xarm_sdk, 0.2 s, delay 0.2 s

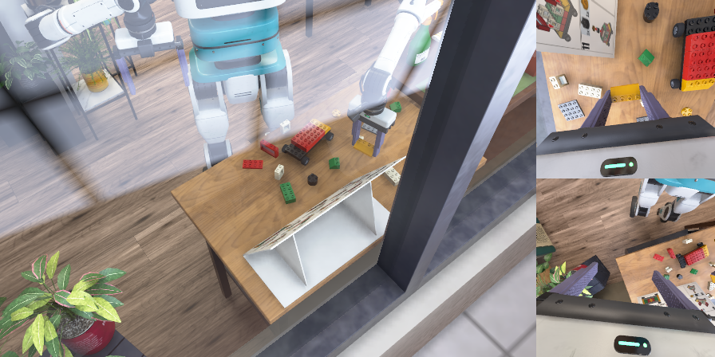R 376 -227 372, 0 0 -100, 0 100 0, 128. L 456 330 74, 1 0 -100, -76 -65 0, 63. Base. Camera 1348 -74 1215, -59 6 -81, 17 98 -5
right.set_servo_cartesian([376.1, -227.4, 372.3, 180.0, 0.0, 180.0])
right.set_gripper_position(850)
left.set_servo_cartesian([455.5, 330.0, 74.0, -179.8, -0.3, -49.2])
left.set_gripper_position(416)
base.move(0.0, 0.0, 0.0)

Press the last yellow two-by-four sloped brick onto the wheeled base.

right.set_servo_cartesian([376.9, -227.5, 371.9, 180.0, 0.0, 180.0])
left.set_servo_cartesian([428.2, 238.1, 93.0, -180.1, 0.0, -50.0])
left.set_gripper_position(350)
base.move(0.0, -0.1, 0.0)
